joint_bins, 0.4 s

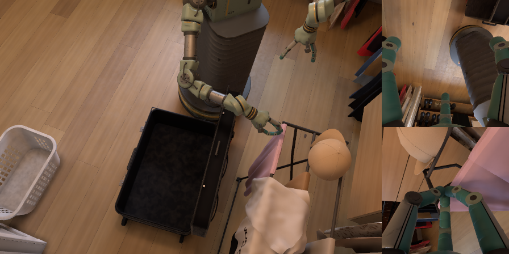R joints 52 28 -48 79 -125 43 -27, 714 -79 867, 65 64 -41, -30 -28 -91, 0, tips 0 -9 147, 6 3 147, -6 3 147. L joints 117 31 -96 105 -103 112 -53, 448 121 1044, 0 0 -100, 0 -100 0, 142, tips 0 82 147, 71 -41 147, -71 -41 147. Torso joints 292. Camera 1052 -716 2157, -37 19 -91, 41 91 2

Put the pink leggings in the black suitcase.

117 137 130 138 131 123 127 18 128 122 129 137 133 130 119 134 130 128 128 128 128 128 128 128 255 128 128 128 128 128 128 128 128 128 128
